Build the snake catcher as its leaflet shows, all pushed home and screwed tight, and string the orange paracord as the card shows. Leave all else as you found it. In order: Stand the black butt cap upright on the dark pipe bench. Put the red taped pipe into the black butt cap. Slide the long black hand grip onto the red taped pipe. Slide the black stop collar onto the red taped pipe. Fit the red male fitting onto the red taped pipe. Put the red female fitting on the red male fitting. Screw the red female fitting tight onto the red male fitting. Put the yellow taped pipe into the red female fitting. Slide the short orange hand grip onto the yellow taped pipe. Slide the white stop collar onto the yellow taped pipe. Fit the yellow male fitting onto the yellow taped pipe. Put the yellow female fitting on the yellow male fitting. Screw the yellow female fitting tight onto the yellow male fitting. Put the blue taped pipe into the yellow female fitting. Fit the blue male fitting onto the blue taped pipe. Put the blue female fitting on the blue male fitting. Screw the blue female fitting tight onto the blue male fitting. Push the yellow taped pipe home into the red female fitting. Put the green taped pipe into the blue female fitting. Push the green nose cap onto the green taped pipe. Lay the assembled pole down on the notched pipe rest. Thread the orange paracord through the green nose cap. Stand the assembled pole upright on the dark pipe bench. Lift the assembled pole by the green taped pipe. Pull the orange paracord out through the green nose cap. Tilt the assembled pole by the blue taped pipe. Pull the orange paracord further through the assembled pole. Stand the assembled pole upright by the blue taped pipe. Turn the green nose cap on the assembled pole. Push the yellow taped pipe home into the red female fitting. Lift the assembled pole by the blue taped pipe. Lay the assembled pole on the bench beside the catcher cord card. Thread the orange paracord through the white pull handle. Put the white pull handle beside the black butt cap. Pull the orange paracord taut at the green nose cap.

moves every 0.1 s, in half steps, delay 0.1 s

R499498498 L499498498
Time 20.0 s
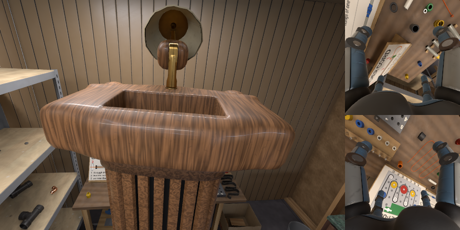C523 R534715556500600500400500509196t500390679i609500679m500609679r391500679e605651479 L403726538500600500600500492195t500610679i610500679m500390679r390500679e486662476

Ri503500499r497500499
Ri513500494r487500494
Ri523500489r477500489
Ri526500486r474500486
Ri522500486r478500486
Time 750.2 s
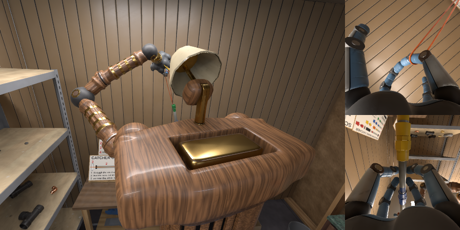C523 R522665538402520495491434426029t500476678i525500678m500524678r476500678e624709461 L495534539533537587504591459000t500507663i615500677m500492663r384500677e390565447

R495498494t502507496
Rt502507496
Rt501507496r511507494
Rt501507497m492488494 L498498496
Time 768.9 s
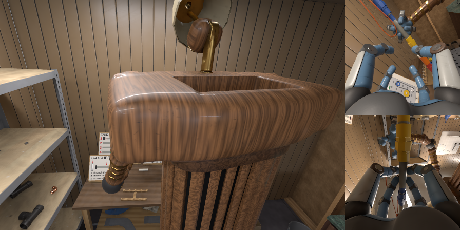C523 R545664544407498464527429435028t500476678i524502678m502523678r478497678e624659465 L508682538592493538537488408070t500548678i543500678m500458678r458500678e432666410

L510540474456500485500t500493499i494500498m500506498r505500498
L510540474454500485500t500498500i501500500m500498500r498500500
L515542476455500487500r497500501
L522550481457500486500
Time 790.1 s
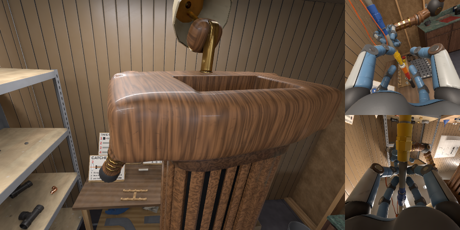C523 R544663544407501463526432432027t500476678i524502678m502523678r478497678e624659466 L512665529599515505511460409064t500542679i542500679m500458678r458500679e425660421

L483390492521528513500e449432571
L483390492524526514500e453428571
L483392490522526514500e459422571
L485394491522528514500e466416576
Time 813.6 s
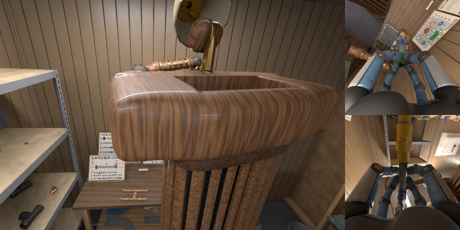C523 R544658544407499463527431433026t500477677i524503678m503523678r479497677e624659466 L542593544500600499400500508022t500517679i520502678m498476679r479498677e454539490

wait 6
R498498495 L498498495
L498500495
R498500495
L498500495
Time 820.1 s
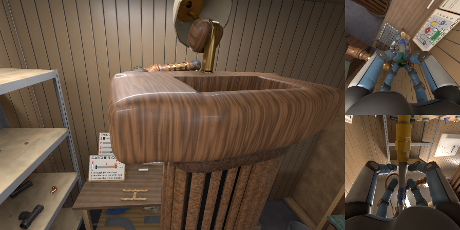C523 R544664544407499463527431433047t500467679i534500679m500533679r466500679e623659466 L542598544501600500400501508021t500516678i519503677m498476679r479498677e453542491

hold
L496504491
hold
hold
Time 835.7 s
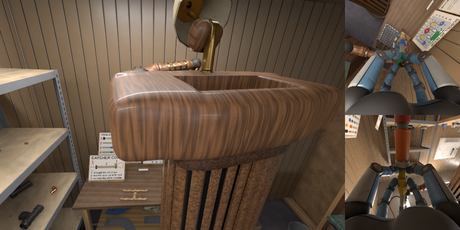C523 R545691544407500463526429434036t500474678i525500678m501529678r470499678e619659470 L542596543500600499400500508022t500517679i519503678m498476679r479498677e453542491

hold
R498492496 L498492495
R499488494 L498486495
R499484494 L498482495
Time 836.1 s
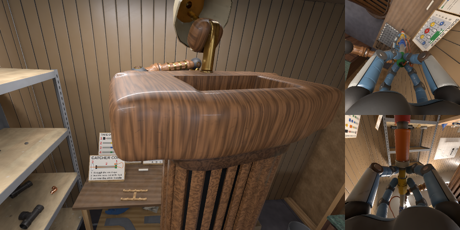C523 R545691544407500463526429434036t500474678i525500678m501529678r470499678e619659470 L542595543500600499400500509022t500517679i519503678m498476679r479498677e453541491

R498480495 L498478495
R498476496 L498476496t500478486i470497480m502533479r529502481e510484498
R498476496 L498476496t500479487i471497482m502532481r528502483
R497476493 L497474493t500478486i470497480m502533479r529502481
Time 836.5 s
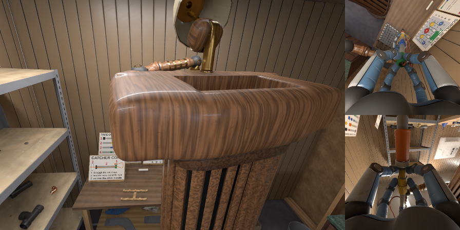C523 R545687544407500463526429434036t500474678i525500678m501529678r470499678e620659468 L542592543500600499400500508022t500517679i519503678m498476679r479498677e453539490

R496478491t501506497i492495496m496493497 L496478491t500479487i471497482m501532481r527502483
R493482490t501507497i491495496m496492497r507505498 L493480490i472497482
R491486489t501507496i490495495m496491496r508505497 L491484489t500480488i473497483m502530482r526502484
R493490490t501508496r509505496 L491490491t500479487i472497482m502532481r527502483
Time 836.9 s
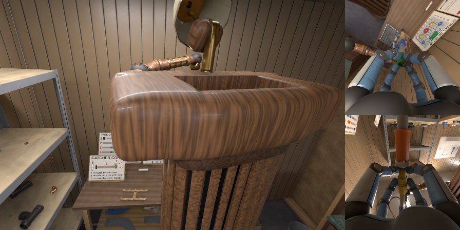C523 R544683543407500463526429434035t500475678i525501678m501529678r470499678e620660466 L541587543500600499400500509021t500517679i519503678m498476679r479498677e453537489

R497496493t501507496 L495496494t500477485i468497479m502535478r530502480
R501502497t501507497i489494495 L501502497t500478486i470497480m502534479r529502481
R503508503t501507497 L504508500t500481488i474497483m502530482r525502484
R506512504 L505512502t500479487i472497482m502532481r527502483
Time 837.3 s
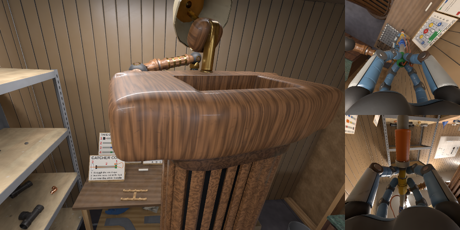C523 R543682542407500463526429434035t500475677i525501678m501529678r471499678e619661466 L540587542500600499400500508021t500517678i519503678m498476679r479498677e453537489

R505514502 L505514502t500481488i474497483m502530482r525502484
R502514499 L502514499
R499514498t501504498i493495497m495494498r505505498e504488520 L497512497
R498510496t501505498 L496510495
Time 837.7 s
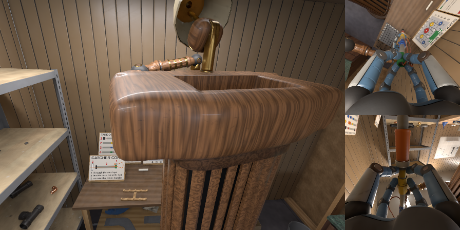C523 R545686544407500463526429434035t500475678i524501678m501529678r471499678e620659469 L542591544500600499400500509022t500517678i519503678m498476679r479498677e454539490

R498506495t501506497i491494496m495492497r507505497 L498506495t500479487i472497482m502532481r527502483
R498502495t501507497i490494495m495491496r508505497 L498502495t500480488i473497483m502530482r526502484
R498500496t501507497i489494495m495490496 Lt500481488
Rt501507497 L498498496
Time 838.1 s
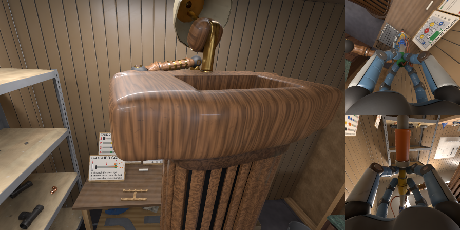C523 R544688544407500463526429434035t500475678i525501678m501529678r471499678e620659469 L542592543500600499400500508021t500517678i519503678m498476679r479498677e453540490

Rt501507497
Rt501507497i490494495r509506496
hold
hold
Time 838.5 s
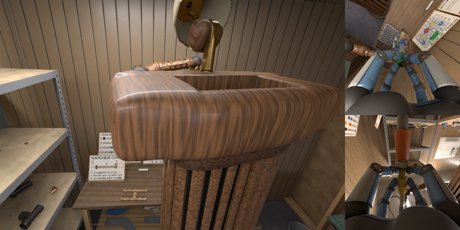C523 R545688544407500463526429434035t500475678i524501678m501529678r471499679e620659469 L542592544500600499400500508022t500517678i519503678m498476679r479498677e453540490

hold
hold
hold
hold
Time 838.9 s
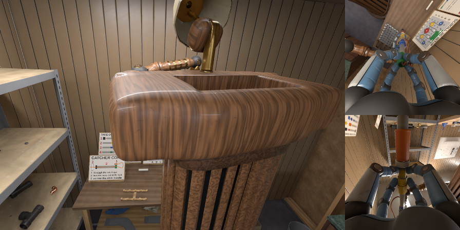C523 R544688544407500463526429434035t500475678i524501678m501529678r471499678e620659469 L542592544500600499400500508022t500517678i519503678m498476679r479498677e453540490

hold
hold
hold
hold
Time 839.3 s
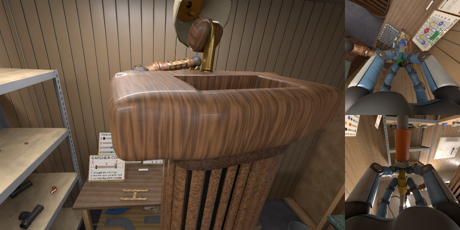C523 R544688544407500463526429434035t500475678i524501678m501529678r471499678e620659469 L542592544500600499400500508022t500517678i519503678m498476679r479498677e453540490

hold
hold
hold
hold
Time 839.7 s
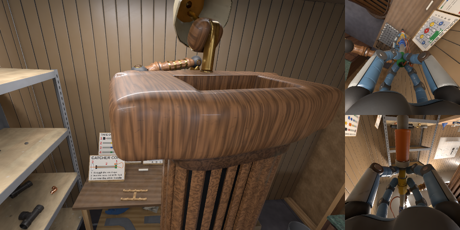C523 R544688544407500463526429434035t500475678i524501678m501529678r471499678e620659469 L542592544500600499400500508022t500517678i519503678m498476679r479498677e453540490

hold
hold
hold
hold
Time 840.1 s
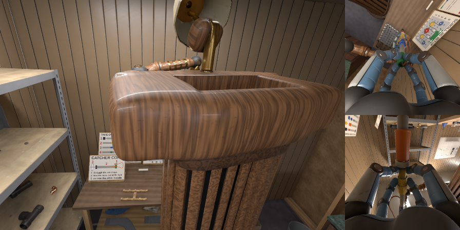C523 R544688544407500463526429434035t500475678i524501678m501529678r471499678e620659469 L542592544500600499400500508022t500517678i519503678m498476679r479498677e453540490

hold
hold
Rt501507496i490493495m495491496
hold
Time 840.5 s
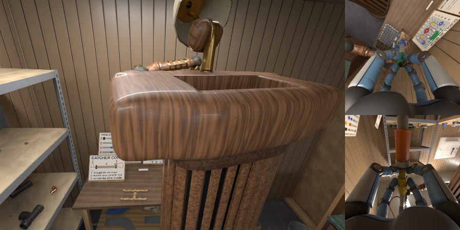C523 R544688544407500463526429434035t500475678i524501678m501529678r471499678e620659469 L542592544500600499400500508022t500517678i519503678m498476679r479498677e453540490

hold
R500498496 L498498495
R500500496
R498500496 L498500495
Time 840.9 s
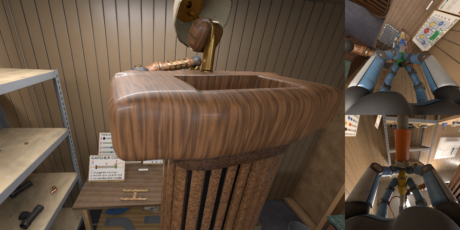C523 R545688544407500463526429434035t500475678i524501678m501529678r471499678e620659469 L542592544500600499400500509022t500517678i519503678m498476679r479498677e453540490

R498500496 Lt500479487i472497482m502532481r527502483
R498502496 L498500496t500477485i468497479m502535478r530502480
R498502496 L498502496t500479487i472497482m502532481r527502483
R498504496 L498504495t500477485i468497479m502535478r530502480
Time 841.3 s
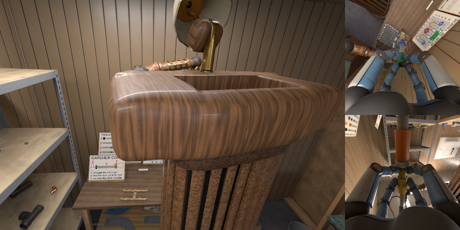C523 R545689544407500463526429434035t500475678i524501678m501529678r471499678e620659469 L542593544500600499400500508021t500517678i519503678m498476679r479498677e453540490

R498506496 L498504495t500475483i465497475m502538474r534502477
R498506496 L498506495t500473482i464497474m502540473r535502475
R500508496 L498508495e502500499
R500510496 L498508496
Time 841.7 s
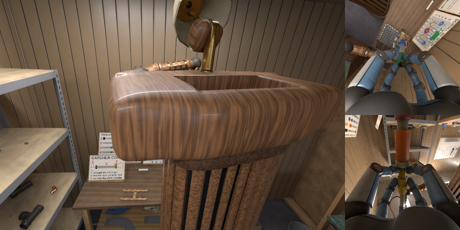C523 R545690544407500463526429434035t500475678i524501678m501529678r471499678e619659470 L542595544500600499400500509021t500516678i519503678m498476679r479498677e453541491

R498508495 L498506496
R498508495 L498506495
L498504495
R498500496
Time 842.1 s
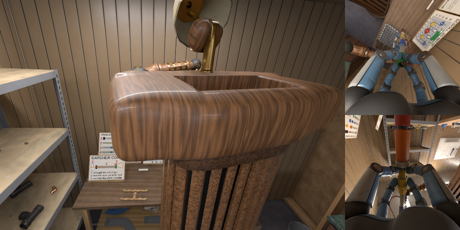C523 R545693544407500463526429434035t500475678i524501678m501529678r471499678e619659471 L542598543500600499400500509021t500516678i519503678m498476679r479498677e452542491

Rt501507497m494491496r508507496 Lt500475483i465497476m502539474r534502477
Lm502538474
Lt500474482i464497474m502540473r535502475
L498498496
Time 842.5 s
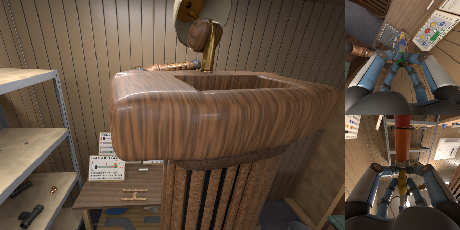C523 R545693544407500463526429434035t500475678i524501678m501529678r471499678e619658471 L542598543500600499400500508021t500516678i519503678m498476679r479498677e452542491

R498502496 L498502496
R498504496 L498506495t500474483i465497475m501539473r534502476
L498508495t500480488i472497482m501532481r527502483
L497512497t500478486i470497480m502534478r529502481
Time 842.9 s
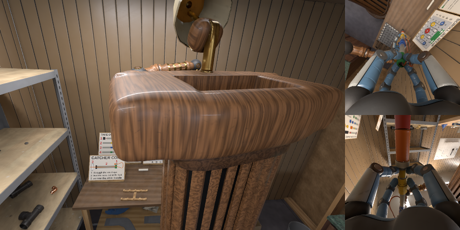C523 R545694544407500463526429434035t500475678i524501678m501529679r470499678e618658471 L542598543500600499400500509021t500516678i519503677m498476679r479498677e452542491

R500502496 L497516497t500475484i466497477m502538475r533502478
L497520497t500474482i464497474m501540472r535502475
L497524499m501540473
L499528498r535502476
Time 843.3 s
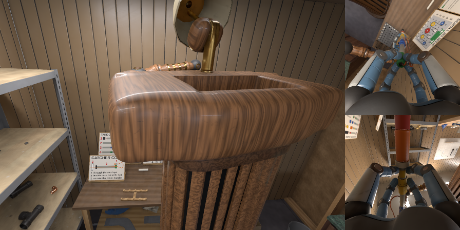C523 R545694544407500463526430434035t500475678i524501678m501529679r470499678e618658471 L542599543500600500400500508021t500516678i519504677m499476679r480498677e452543491

L498532496
L497500499500500500500
hold
L497504499
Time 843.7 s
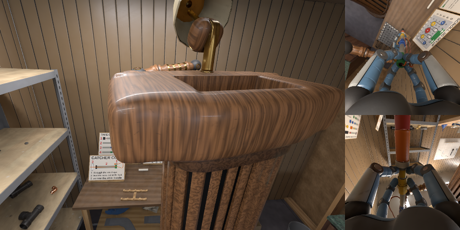C523 R545694544407500463526430434035t500475678i524501678m500530679r470500678e618658472 L542598543501600500400501508021t500516678i518506677m499475679r480497677e452543491

R498498495
Rt501506497m495489495
hold
hold
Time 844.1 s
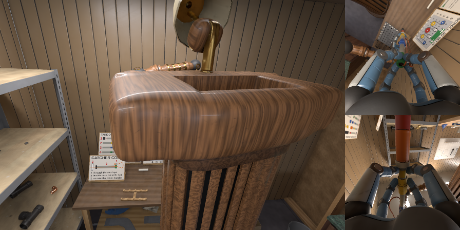C523 R545694544407500463526429434035t500475678i524501678m500530679r470500678e618658471 L542599544501600500400501508021t500516677i518506677m499475679r480497677e452544491

hold
hold
hold
hold
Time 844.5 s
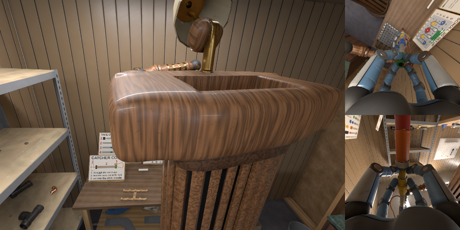C523 R545694544407500463526429434035t500475678i524501678m500530679r470500678e618658471 L542599544501600500400501508021t500516677i518506677m499475679r480497677e452544491

hold
hold
hold
hold
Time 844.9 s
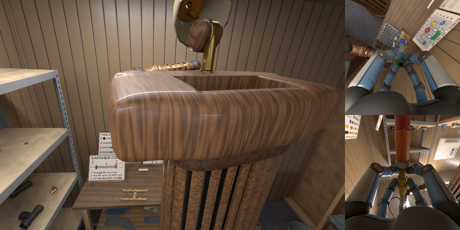C523 R545694544407500463526429434035t500475678i524501678m500530679r470500678e618658471 L542599544501600500400501508021t500516677i518506677m499475679r480497677e452544491

hold
hold
hold
hold
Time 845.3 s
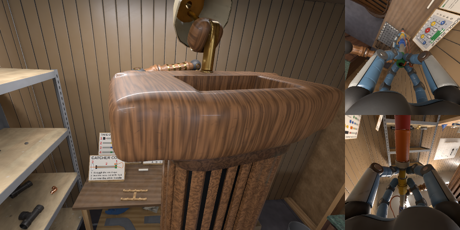C523 R545694544407500463526429434035t500475678i524501678m500530679r470500678e618658471 L542599544501600500400501508021t500516677i518506677m499475679r480497677e452544491

hold
hold
hold
hold
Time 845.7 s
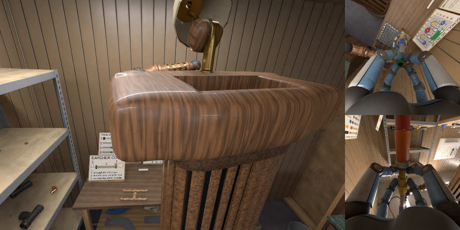C523 R545694544407500463526429434035t500475678i524501678m500530679r470500678e618658471 L542599544501600500400501508021t500516677i518506677m499475679r480497677e452544491

hold
Rt501506497i490496495m496490495r508504497
Rt501503499i495497498m498495498r504502499 L498502495
R498498496t500499500i500499500m500500501r499500500
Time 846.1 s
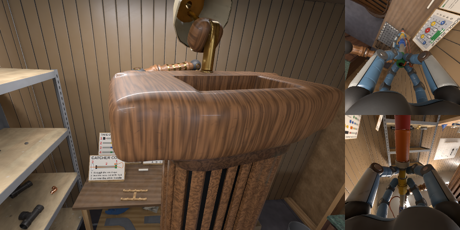C523 R545694544407500463526429434035t500475678i524501678m501530678r470500678e618658471 L542599544501600500400501508021t500516677i518506677m499475679r480497677e452544491

Ri501499500m500501500
Rt500498500i502499500m499502500r498501500
Rt500498500i502499500r498501500
Rt500496500i504499500m499503500r496501500
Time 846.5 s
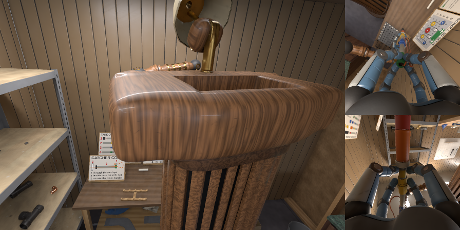C523 R545694544407500463526429434039t500473678i526502678m501532679r469499679e618658471 L542599544501600500400501508021t500516677i518506677m499475679r480497677e452543491

Rt500488500i513499500m499510500r489501500
Rt500482500i518499500m499516499r482501499
Rt500482501i519499501m500517500r483501500
Rm500510500r491500500
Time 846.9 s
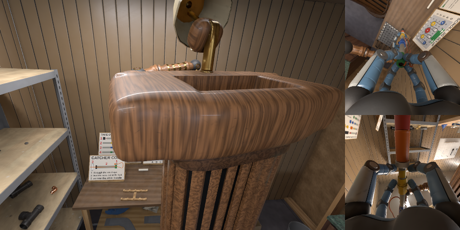C523 R545694544407500463526429434058t500462678i536501678m500539679r459500678e618658471 L542599544501600500400501508021t500516677i518506677m499475679r480497677e452543491

Rm500504501r498500501
Rt500499500
Ri501500500
hold
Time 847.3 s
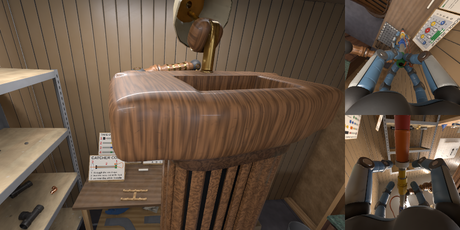C523 R545694544407500463526429434079t500451679i548500679m500549679r451500679e618658471 L542599544501600500400501508021t500516677i518506677m499475679r480497677e452543491

hold
R498496496
hold
hold
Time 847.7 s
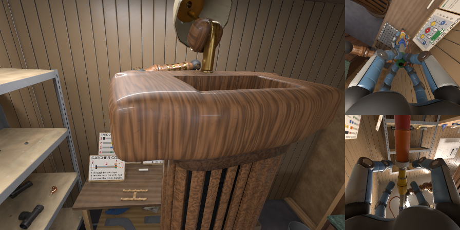C523 R545694544407500463526429434078t500451679i549500679m500549679r451500679e618658471 L542599544501600500400501508021t500516677i518506677m499475679r480497677e452543491

hold
L498500495t500476484i467494477m501539475r533503478
L498498495t500478486i470494480m501536478r530503481
L498496496t500481488i474494483m501532481r526503484
L498494496501500502500t500483490i477495486m501528484r522503487
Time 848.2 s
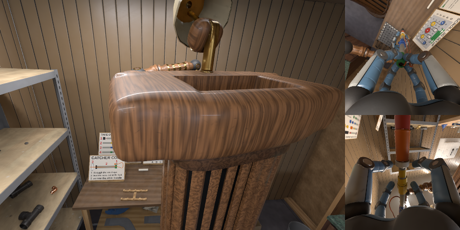C523 R545694544407500463526429434078t500451679i549500679m500549679r451500679e618658471 L542598544501600500400501508021t500516678i518505677m499475679r480497677e452543491

L498488495t500488494i484495491m501521489r516503492
L498482495t500487493i483495490m501522488r517503491
L498478495t500485492i480495489m501525487r519502489
L499478494t500483490i477495487m502527485r522502487
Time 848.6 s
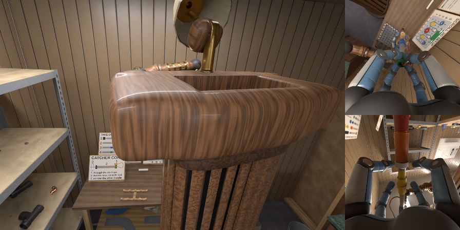C523 R545694544407500463526429434078t500451679i549500679m500549679r451500679e618659471 L542597544500600500400500508022t500517679i519505678m498475679r479498678e452543491

L499476494t500482489i476495485m502528484r523502486
L498478495i476495485
L498480496
L498484496
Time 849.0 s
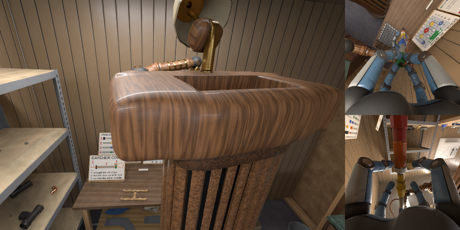C523 R545694544407500463526429434078t500451679i549500679m500549679r451500679e618659471 L542593544500600500400500508022t500517678i519505678m498475679r479498677e453541490

hold
hold
hold
hold
